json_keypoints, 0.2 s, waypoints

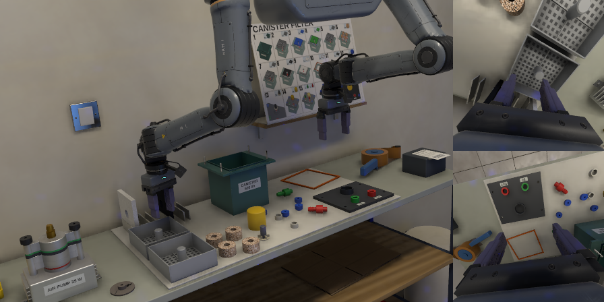R 195 -230 238, 0 0 -100, 0 100 0, 94. L 287 384 109, 0 0 -100, -30 95 0, 50. Base. Camera -977 865 651, 84 -48 -27, -52 -85 -9
{"right": {"points": [195.2, -229.6, 357.7, 195.1, -286.9, 237.9, 195.1, -172.9, 237.6]}, "left": {"points": [286.9, 384.4, 228.8, 276.3, 417.6, 108.8, 297.0, 351.1, 108.8]}, "base": [0.0, 0.0, 0.000]}

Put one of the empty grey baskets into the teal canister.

{"right": {"points": [195.3, -229.8, 357.6, 195.2, -287.1, 237.8, 195.2, -173.1, 237.4]}, "left": {"points": [279.3, 406.2, 208.8, 268.5, 439.3, 88.8, 289.7, 372.9, 88.8]}, "base": [-0.1, 0.0, 0.000]}
